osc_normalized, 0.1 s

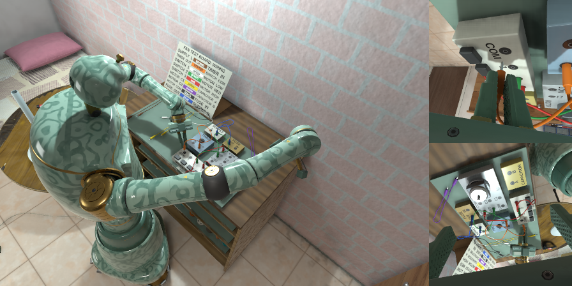R 594 -181 1178, -18 34 -92, -89 -46 0, 110. L 357 175 899, 5 -65 -76, 100 8 0, 9. Base. Camera 207 -653 1948, 22 60 -77, 96 -26 7

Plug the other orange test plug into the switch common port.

[0.000, 0.000, 0.000, 0.000, 0.000, 0.000, -1.00, 0.000, -0.002, -0.011, 0.000, 0.000, 0.000, 1.00, 0.000, 0.000, 0.000]
